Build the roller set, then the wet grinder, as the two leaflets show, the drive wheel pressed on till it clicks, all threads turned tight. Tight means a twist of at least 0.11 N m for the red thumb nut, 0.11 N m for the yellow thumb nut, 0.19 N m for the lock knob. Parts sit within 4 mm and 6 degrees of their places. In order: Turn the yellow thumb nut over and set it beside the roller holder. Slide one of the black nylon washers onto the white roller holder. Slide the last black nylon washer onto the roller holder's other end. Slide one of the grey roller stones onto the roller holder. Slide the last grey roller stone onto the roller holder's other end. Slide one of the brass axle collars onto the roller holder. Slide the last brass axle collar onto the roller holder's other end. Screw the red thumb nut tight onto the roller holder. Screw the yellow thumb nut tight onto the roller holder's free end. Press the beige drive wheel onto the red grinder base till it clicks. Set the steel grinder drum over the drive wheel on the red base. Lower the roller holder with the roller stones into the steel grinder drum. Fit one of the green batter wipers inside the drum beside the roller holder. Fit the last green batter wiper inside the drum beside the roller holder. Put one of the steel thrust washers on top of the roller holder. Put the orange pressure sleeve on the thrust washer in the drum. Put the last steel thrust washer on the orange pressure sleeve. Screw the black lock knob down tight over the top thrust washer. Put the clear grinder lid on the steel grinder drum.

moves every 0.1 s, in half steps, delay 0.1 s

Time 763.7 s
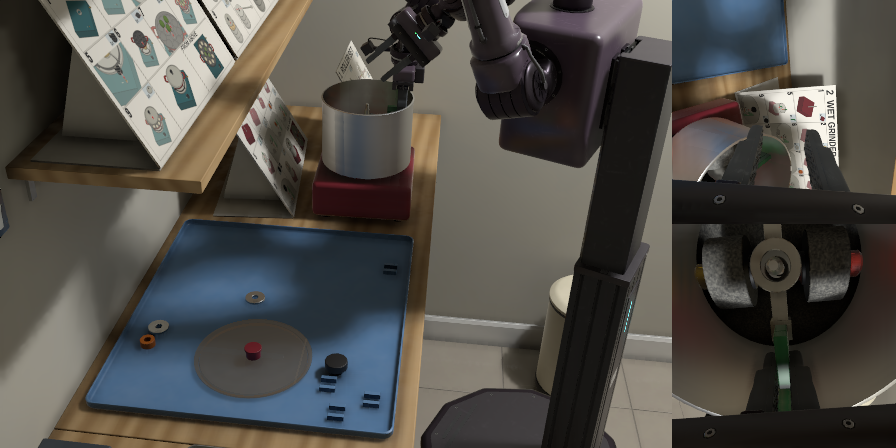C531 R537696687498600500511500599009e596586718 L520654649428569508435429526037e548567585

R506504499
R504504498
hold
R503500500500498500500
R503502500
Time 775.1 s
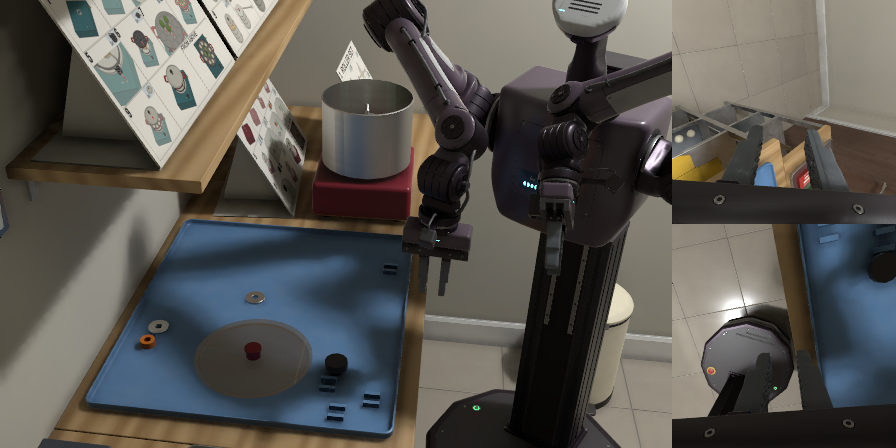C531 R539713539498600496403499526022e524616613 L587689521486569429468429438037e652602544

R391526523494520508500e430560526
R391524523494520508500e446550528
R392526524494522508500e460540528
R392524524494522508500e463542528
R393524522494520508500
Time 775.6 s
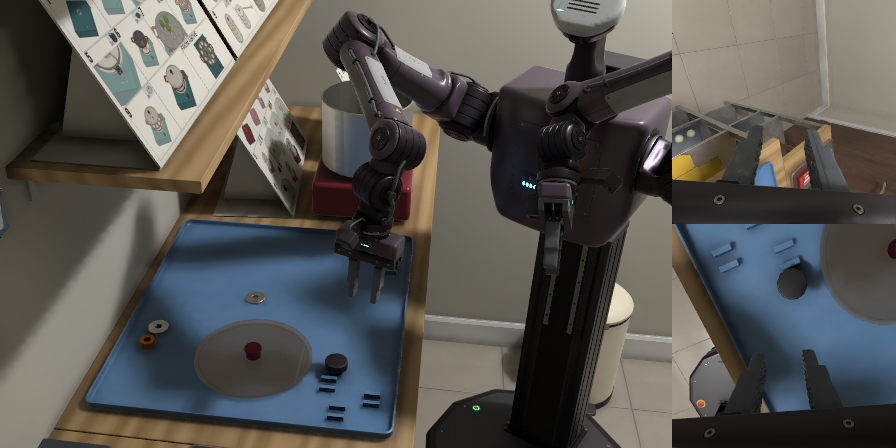C531 R512720544492599493410496542032e508629621 L586689521486569429468429438037e652602544

R392526521494520508500e474538523
R392524521493520507500e473544520
R393524522493520507500e473546520
R394524521493520507500e478544514
R394524521493522507500e483540510
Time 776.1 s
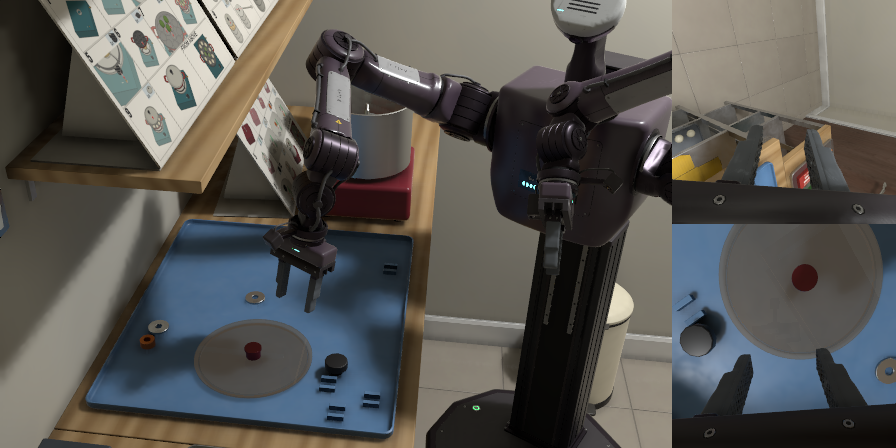C531 R478728550483598489421493561056e499641629 L586689521486569429468429438037e652602544

R394524521491520506500e484542508
R393522519491520506500e488538504
R392522521491520506500e488544496
R394522521490520507500
R393524522490520507500
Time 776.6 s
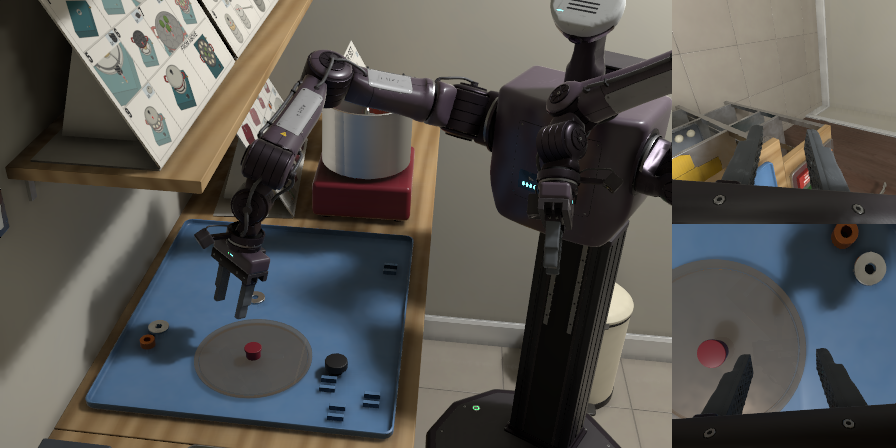C531 R447735555476596485435495576056e495652631 L586689521486569429468429438037e652602544

R396522519490520507500
R407520517491518506500
R422514513492514504500
R445508508494510505500
R469504505495506504500
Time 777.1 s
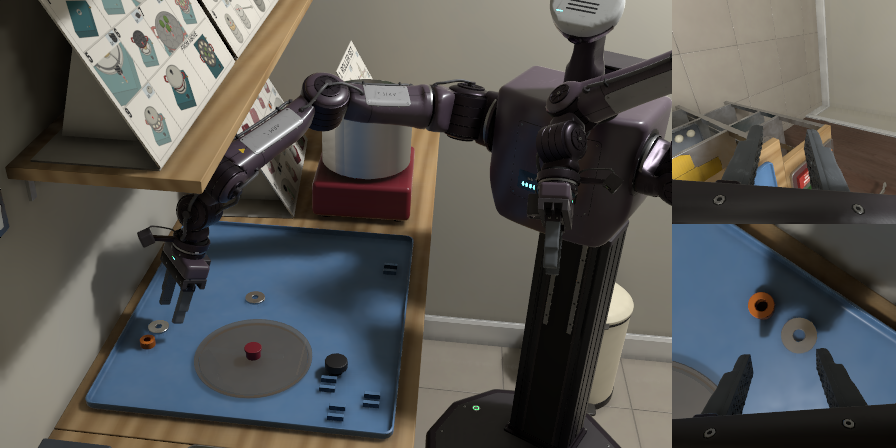C531 R419742561469593482450500586056e494661624 L586689521486569429468429438037e652602544

R488500504
hold
hold
hold
hold
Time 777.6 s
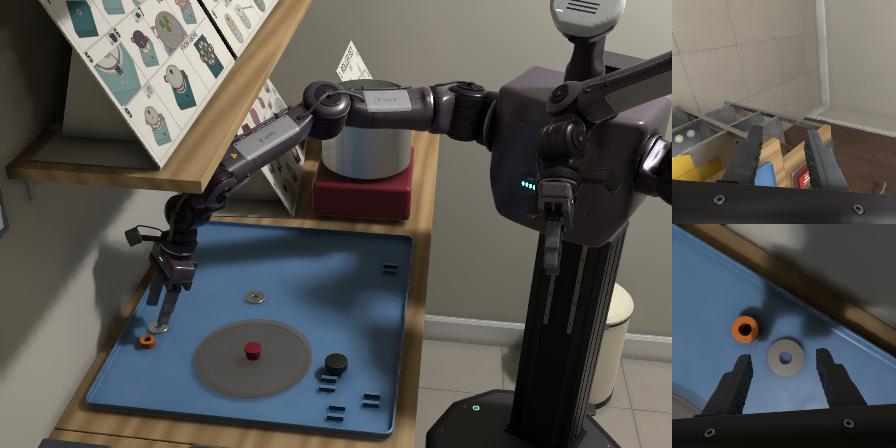C531 R415743561467593481452501588056e495663622 L586689521486569429468429438037e652602544

hold
R506498499
hold
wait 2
R504506501
R502518501502500501500
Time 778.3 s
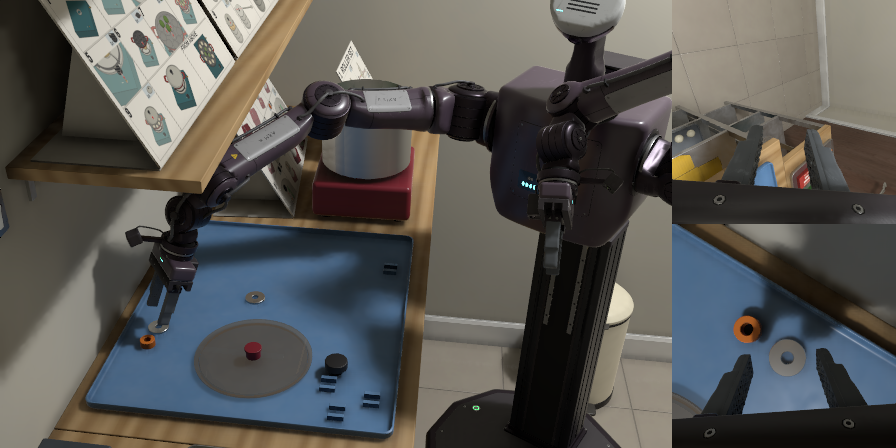C531 R415743561467593481452501588056e495663621 L586689521486569429468429438037e652602544

R497528500
R496530499
R500522500
R502510501
hold
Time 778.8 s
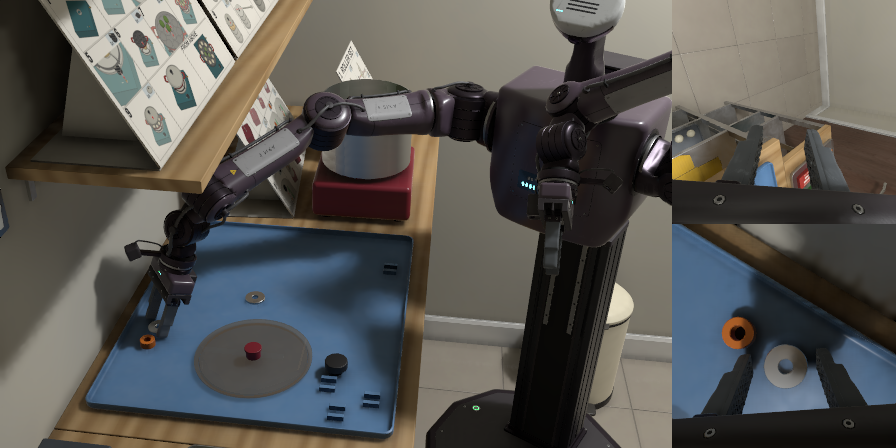C531 R414750560467593482452500588056e495667618 L586689521486569429468429438037e652602544

hold
R504498501500500500460
R504498501500500500460
R504498501500500500460
hold
R504496501500500500460
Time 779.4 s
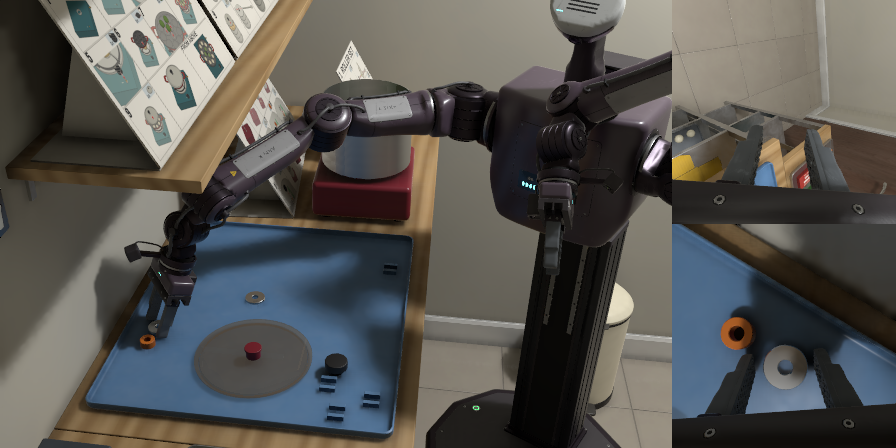C531 R413751560467593482452500588052e495668618 L586689521486569429468429438037e652602544

R504496501500500500490
R504498501500500500490
R506498502500500500490
hold
hold
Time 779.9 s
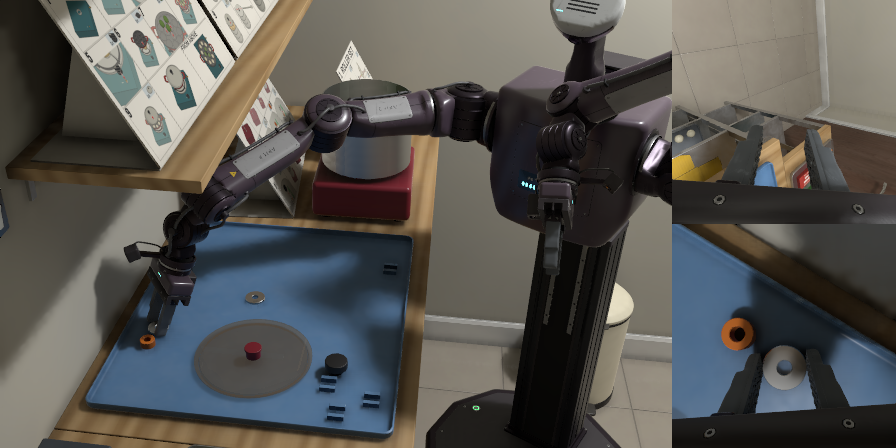C531 R414751560467593482452500588039e495668617 L586689521486569429468429438037e652602544

hold
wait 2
R503488502
R506476502
R518458498
R532448496
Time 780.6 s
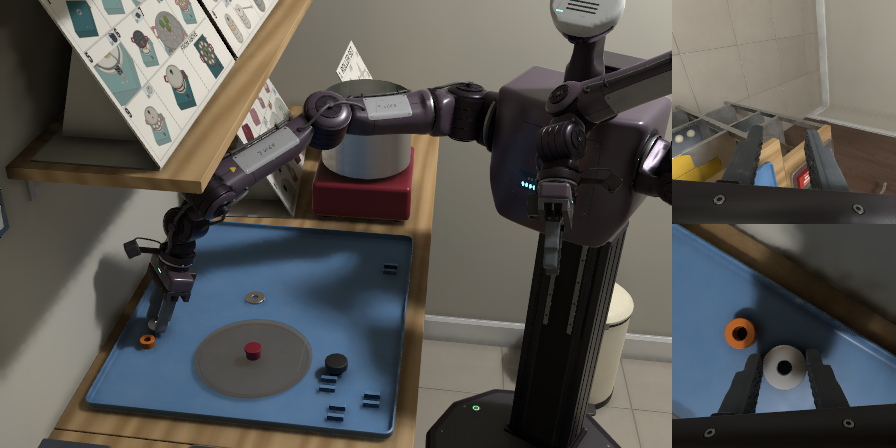C531 R414748560467593482452500588039e495667618 L586689521486569429468429438037e652602544

R551452490
R569466485
R580478481
R586484480
R588486479
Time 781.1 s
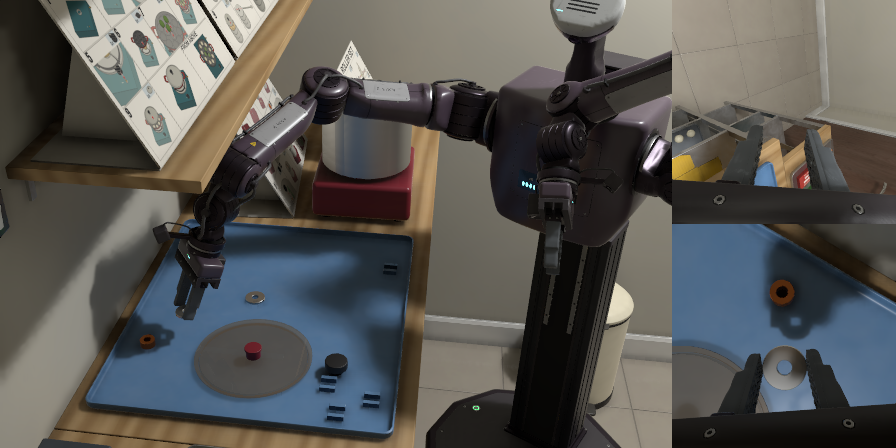C531 R431738556467593482452500588039e494659629 L586689521486569429468429438037e652602544

R589486478
R589488478
R589486478
R588486479
R588486479
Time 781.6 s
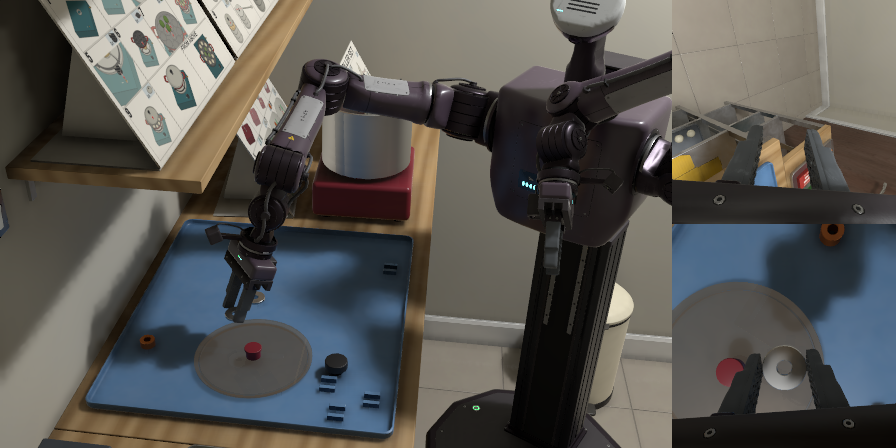C531 R455735551467593482452500588039e494656634 L586689521486569429468429438037e652602544

R589486478
R589486478
R589486478
R588488479e512470462
R588488479e517462456
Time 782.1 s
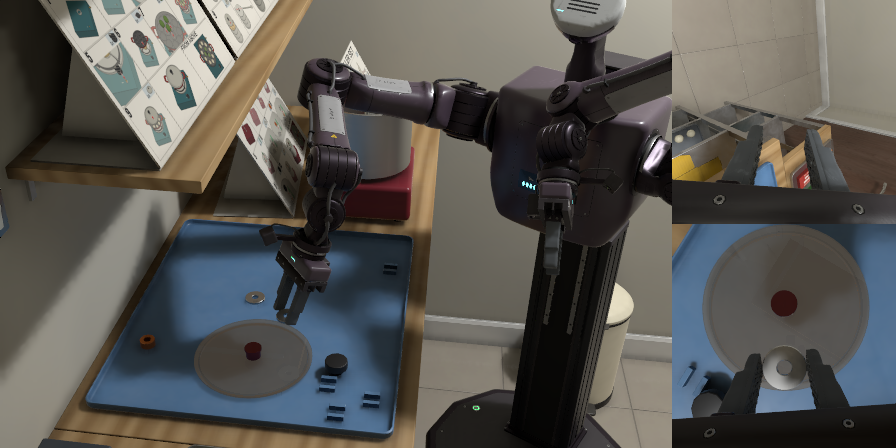C531 R479732545467593482452500588039e495654630 L586689521486569429468429438037e652602544

R589486478e520462455
R588486479e526456453
R588486479e530456450
R588486479e530468448
R587486478e535466447
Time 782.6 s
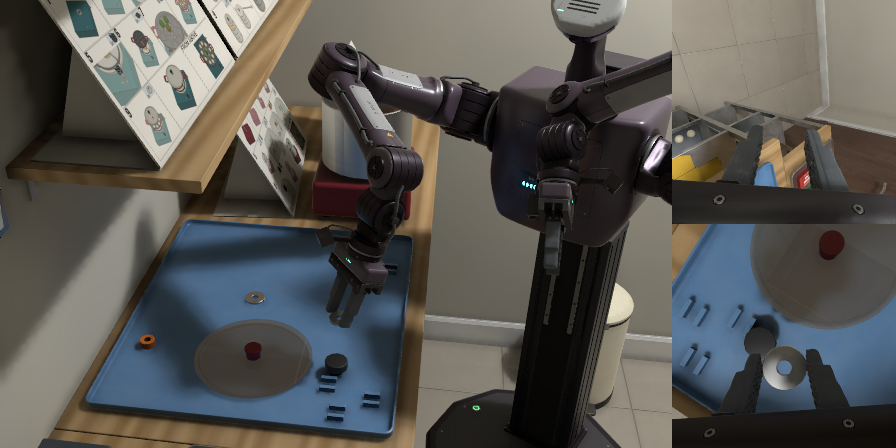C531 R503728539467593482452500588039e501642619 L586689521486569429468429438037e652602544

R578488480e540462450
R568490484e542464459
R549492490e531476470
R528494495
R513496499
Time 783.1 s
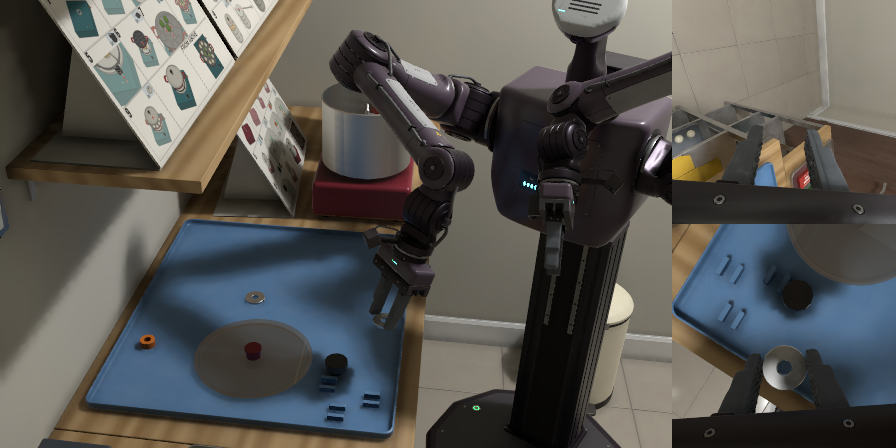C531 R521726535467593482452500588039e511633607 L587689521486569429468429438037e652602544

hold
hold
hold
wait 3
R500500500
hold
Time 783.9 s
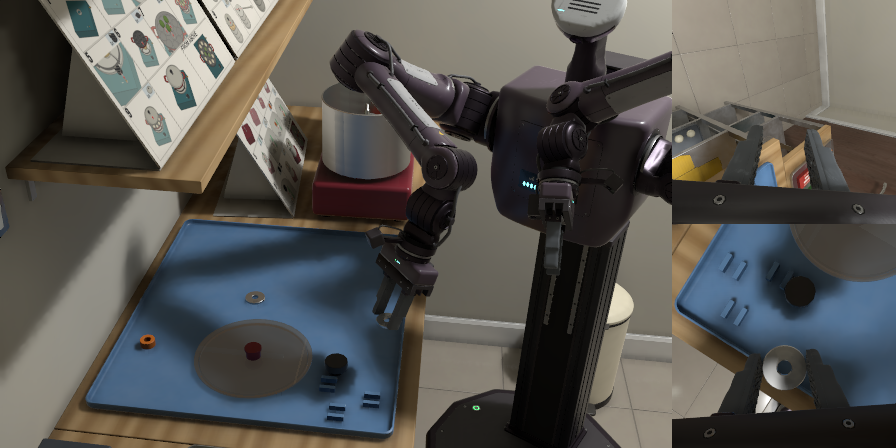C531 R521726535467593482452500588039e512633607 L586689521486569429468429438037e652602544

L502498501
hold
hold
R500494503 L502496501
R500488503e501492498 L502488501e497492498
R502478501e501480496 L502478504e497480498
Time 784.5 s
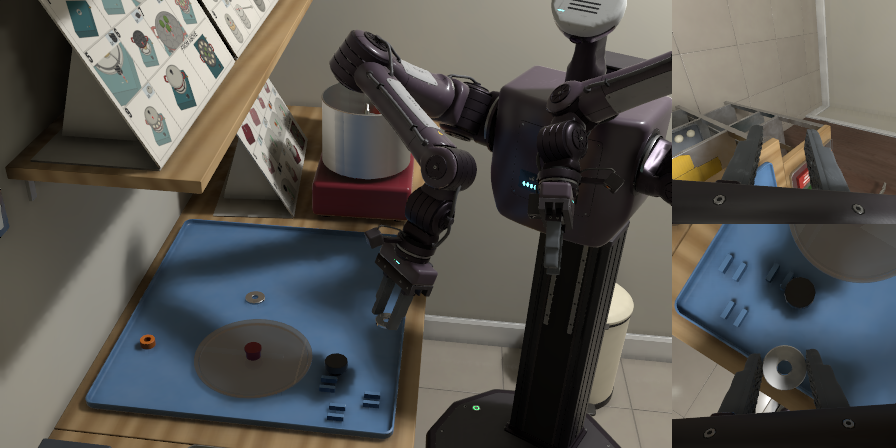C531 R521725535467593482452500588039e512633607 L586689521486569429468429438037e652602544

R503468502e502470494 L502470504e497468498
R503460502e501464496 L503462502e497462498
R502450501e501458498 L502452501e501460498
R502448501e501458498 L502450501e504460498
R502452501e501460498 L502452501e501460498
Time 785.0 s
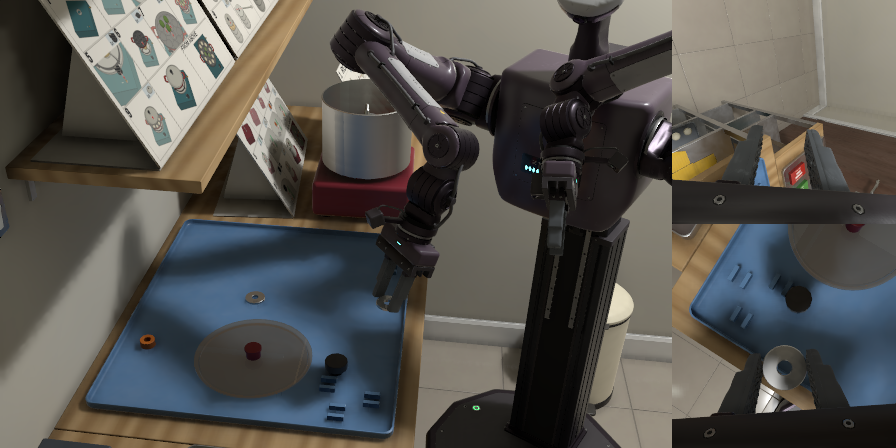C531 R521716535467593482452500588039e512623607 L586679521486569429468429438037e653593544

R502458501e501462496 L502456501e500460497
R500460503e501462496 L502458501e497460498
R500458503e501460496 L503458502e497460498
R502456501e501460496 L503458502e497460498
R503456502e501460496 L503458502e497460498
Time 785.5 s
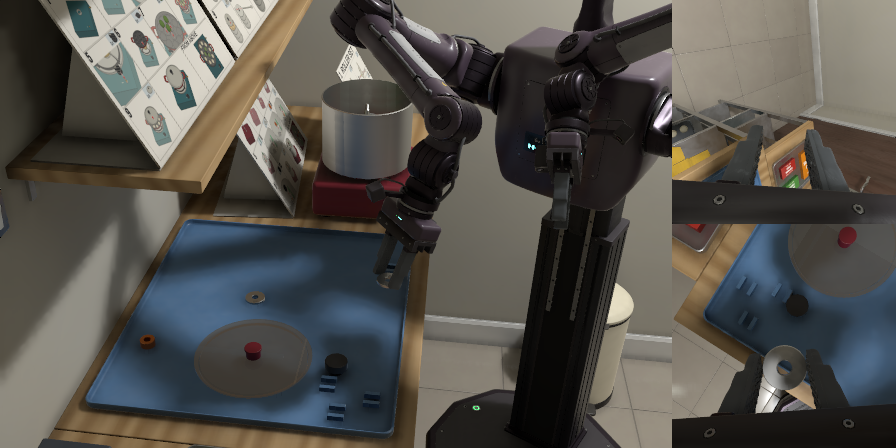C531 R521703535467593482452500588039e512612607 L586666521486569429468429438037e653582544

R503460502e501462496 L502460501e495460497
R502460501e501462496 L502460501e497460498
R502458501e501462496 L502458501e497460498
R502456501e501460496 L502458504e497460498
R503458502e501460496 L502460504e497460498
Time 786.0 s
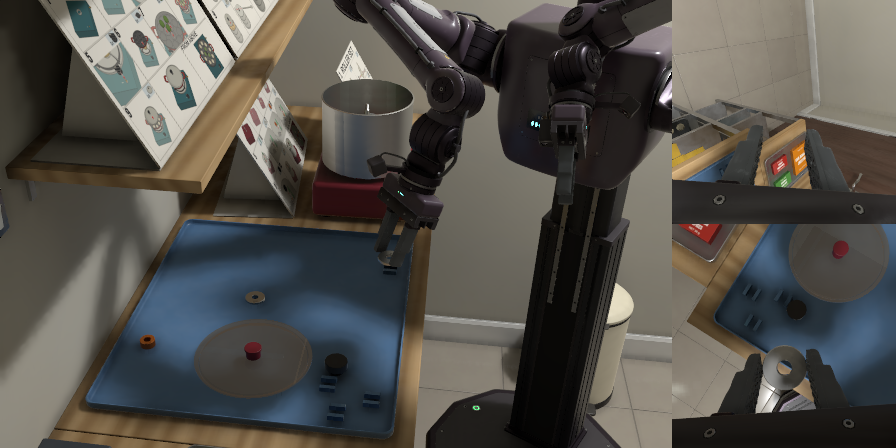C531 R521691535467593482452500588039e512600607 L586654521486569429468429438037e653570544

R502458504e501462496 L503458502e497460498
R500458503e501460496 L502456501e497460498
R502458501e501460496 L502458501e497460498
R502458501e501462496 L502460501e497460498
R503460502e501462496 L503460502e497460498
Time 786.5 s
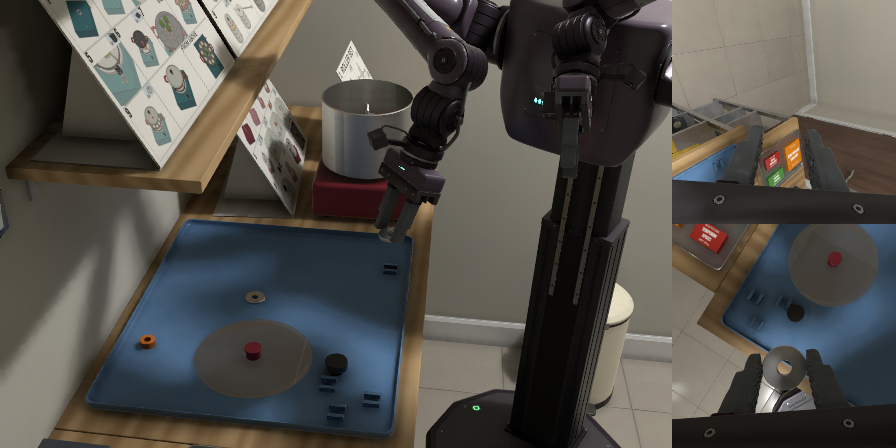C531 R521680535467593482452500588039e512589607 L586643521486569429468429438037e653558544

R503466502e500464493 L503466502e492462497
R502474501e500472493 L503476502e490468497
R502486501 L502488501e492484497
hold
hold
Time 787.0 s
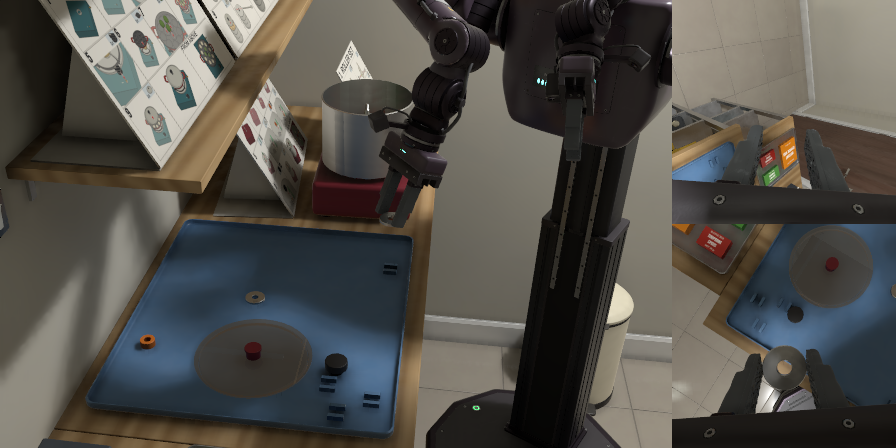C531 R521673535467593482452500588039e512580607 L586637521486569429468429438037e652549544

hold
hold
hold
B500500499
B500501494
B500502488
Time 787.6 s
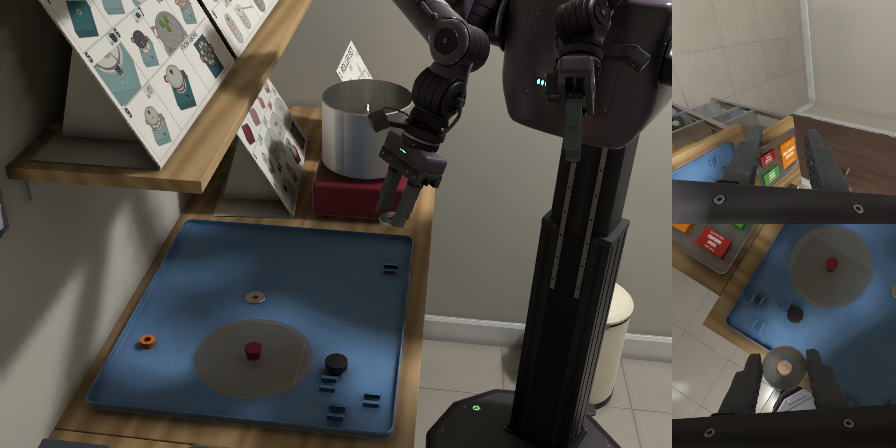C531 R521673535467593482452500588039e512580607 L586637521486569429468429438037e652549544

B501502481
B501503475
B501504468
B501505463
B502506457
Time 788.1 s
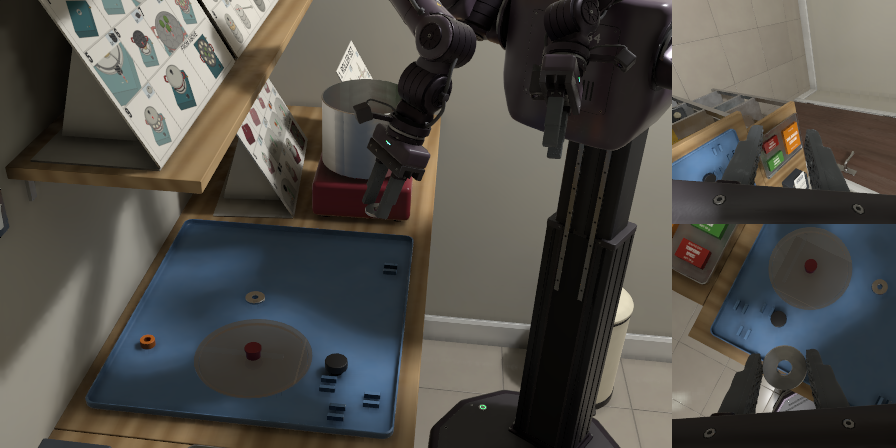C531 R515673544466593485461500592039e512580615 L578637523479569430462429441037e647549540

B502506452
L503498502 B502507447
B502508442
B502508437
B503508433
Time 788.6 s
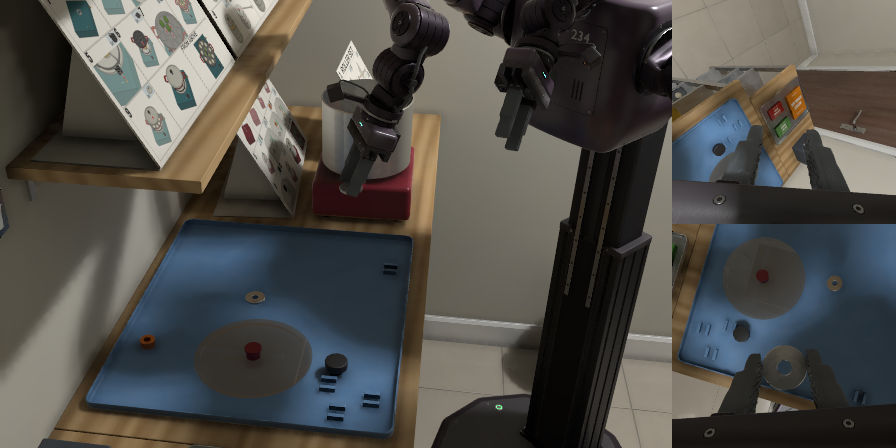C531 R504673564464593493480500598039e515580633 L562637531466569436451429450037e633549534

B503509430
B503510427
B503510424
B503510421
B503510419
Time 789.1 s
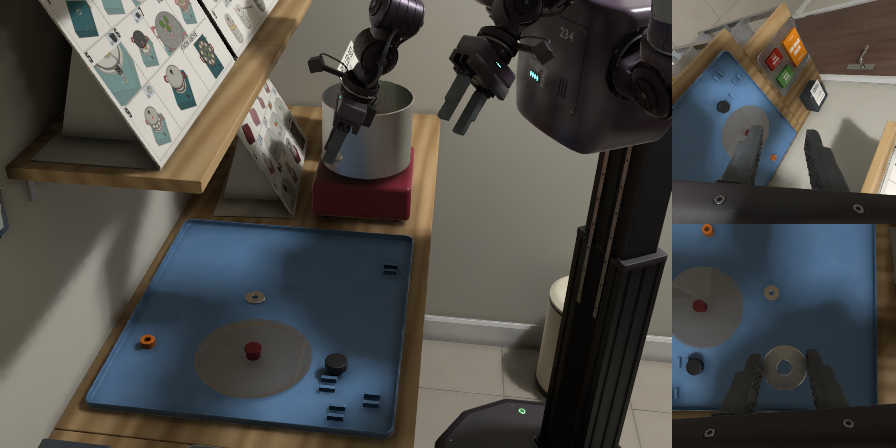C531 R496673594463593503508500600039e526580657 L543637547449569448439429465037e612549530

B503510418
B503511418
B503511417
B504511417
B504510418
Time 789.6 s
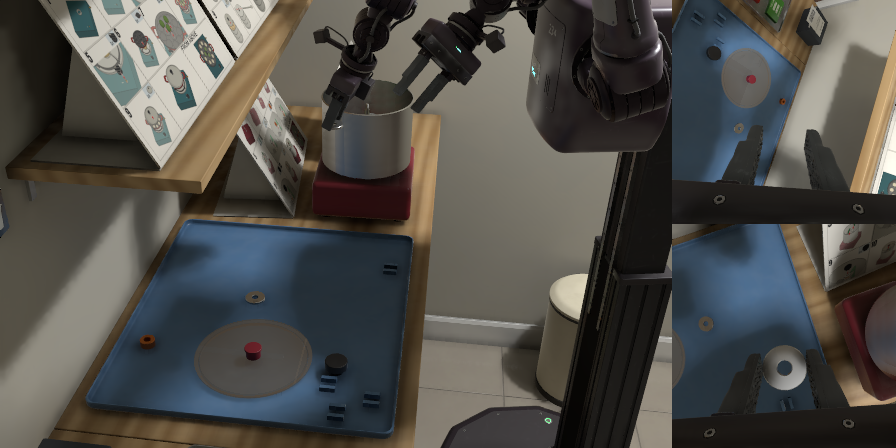C531 R498673631466593515539500592039e546580681 L527637571435569467431429486037e588549532

B503510419
B503510420
B503510422
B503510425
B503509428
